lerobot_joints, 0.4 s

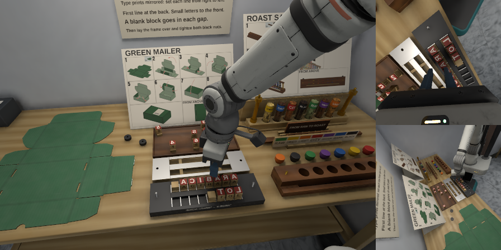R joints 3 15 127 0 38 -31, 455 -23 75, 0 0 -100, -47 88 0, 27. Torso joints 419. Base. Camera 225 261 521, 60 -49 -63, -64 -77 -1
{"j1.pos": 3.3, "j2.pos": 14.6, "j3.pos": 127.3, "j4.pos": -0.1, "j5.pos": 38.1, "j6.pos": -31.2, "grip.pos": 24, "t1.pos": 418.9, "forward.pos": 0.0, "left.pos": 0.0, "turn_left.pos": 0.0}

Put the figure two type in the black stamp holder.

{"j1.pos": 13.5, "j2.pos": 23.2, "j3.pos": 113.6, "j4.pos": -0.4, "j5.pos": 42.8, "j6.pos": 8.6, "grip.pos": 24, "t1.pos": 418.9, "forward.pos": -0.2, "left.pos": 0.0, "turn_left.pos": 0.0}
